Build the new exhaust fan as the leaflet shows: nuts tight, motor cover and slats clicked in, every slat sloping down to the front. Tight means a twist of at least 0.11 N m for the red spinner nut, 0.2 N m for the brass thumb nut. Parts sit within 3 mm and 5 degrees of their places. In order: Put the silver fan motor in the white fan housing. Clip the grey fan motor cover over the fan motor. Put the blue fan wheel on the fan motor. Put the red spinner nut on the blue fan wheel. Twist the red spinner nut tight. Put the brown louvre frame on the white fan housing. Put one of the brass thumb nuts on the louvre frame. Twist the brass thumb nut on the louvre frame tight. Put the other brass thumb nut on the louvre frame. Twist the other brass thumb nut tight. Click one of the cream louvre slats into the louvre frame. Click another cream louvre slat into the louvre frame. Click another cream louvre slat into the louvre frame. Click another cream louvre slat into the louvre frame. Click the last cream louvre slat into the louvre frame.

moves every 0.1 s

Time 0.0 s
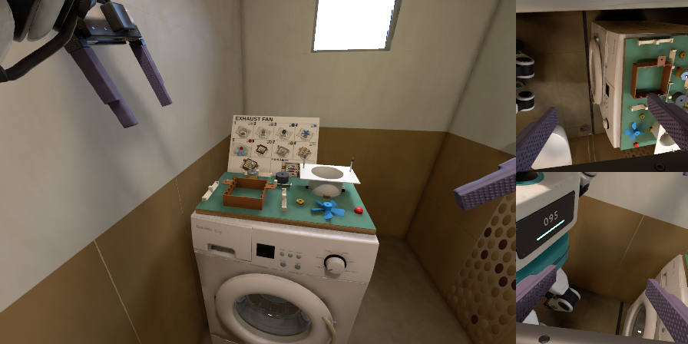C524 R549529275419558506502492600128e627538218 L444516353528595512507485599128e460481285 E524525

hold
B503500496
B510500486
B520500472
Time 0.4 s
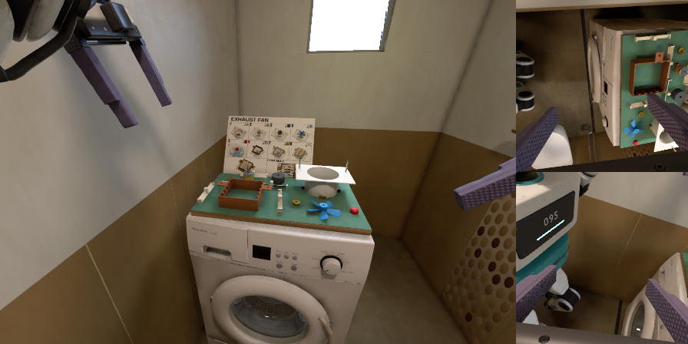C524 R550529275419558507502491600128e627538218 L444515353528595513507485599128e459481284 E524525

L502501502 B530499459
R502501501 L503501502 B539498448
B546497438
B550497431
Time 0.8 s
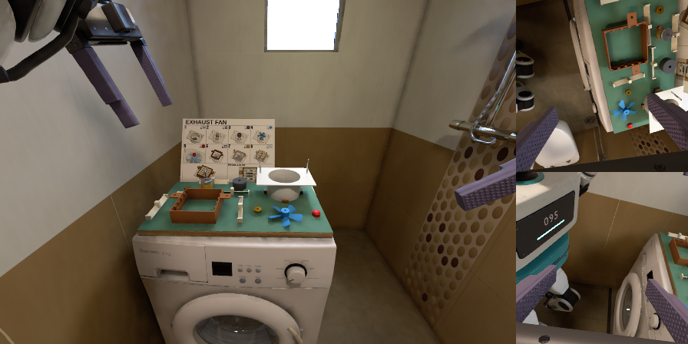C524 R550530275419558507502492600128e626538218 L444516353528595512507485599128e457481282 E524525

R501500500 B553497427
B554496426
B552496428
B549497432
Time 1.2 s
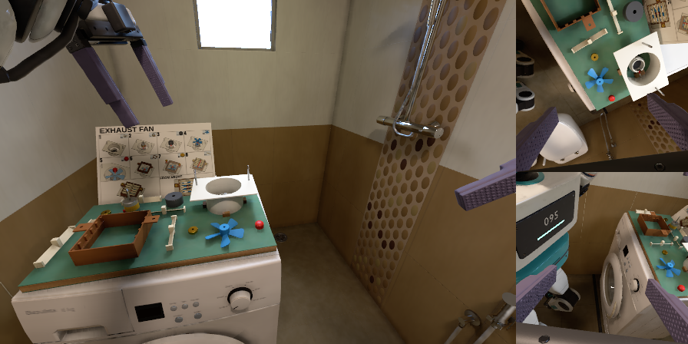C524 R550530275419558506502492600128e625538218 L444516353528595512507485599128e457481282 E524525

L500499499 B544497439
B538498448
B530499459
B520499471
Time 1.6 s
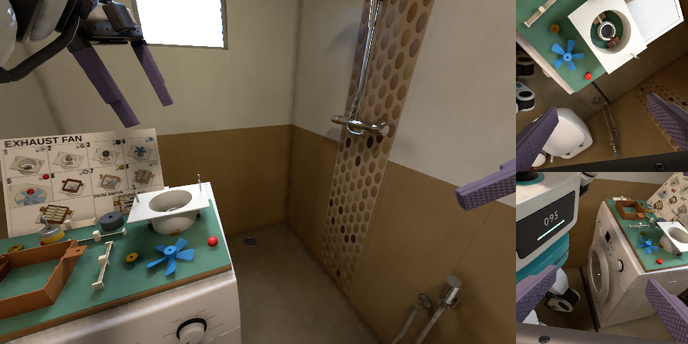C524 R550530275419558506502492600128e626538217 L444516353528595512507486599128e459481284 E524525

L497499498 B510500486
R498500499
hold
R499500500
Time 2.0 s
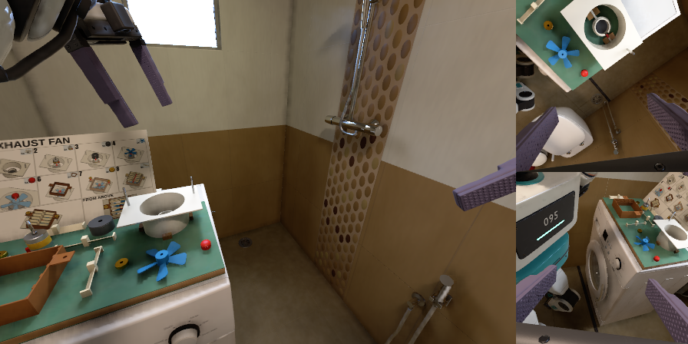C524 R549530275419558506502492600128e627538218 L444516353528595512507485599128e460481286 E524525

hold
hold
hold
hold
R500498500 L500498500
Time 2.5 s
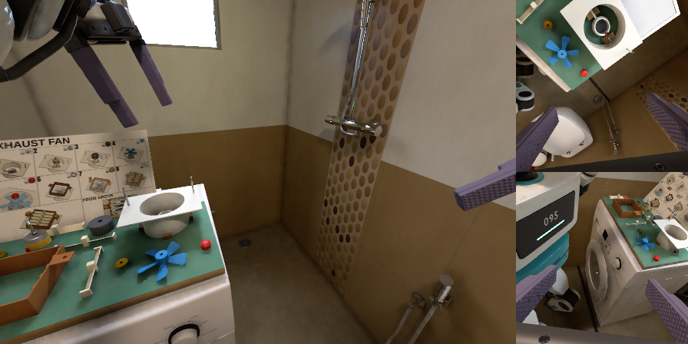C524 R549530275419558506502492600128e627538218 L444515353528595512507485599128e460481285 E524525

R500493500e500493500 L500493500e500493500
R500486500e500485500 L500486500e501485500
R500480500e500480500 L500479500e500480500
R500475500e499477502 L500475500e497479501
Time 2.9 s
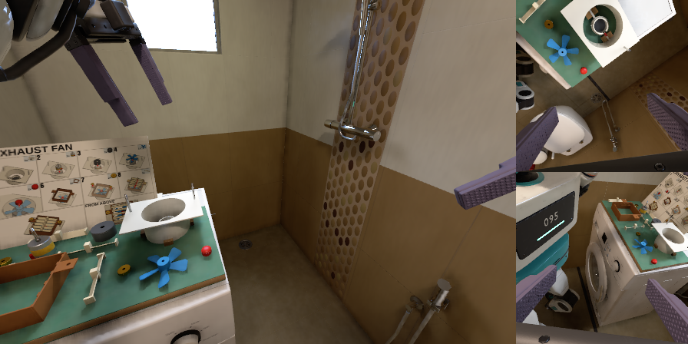C524 R550529275419558506502492600128e627539218 L444515353528595512507485599128e460482286 E524525

R500475500e499477502 L500476500e497479500
R500478500e500479501 L500479500e499480500
R500480500e500481500 L500480500e500480500
R500481500e500480500 L500480500e501480500
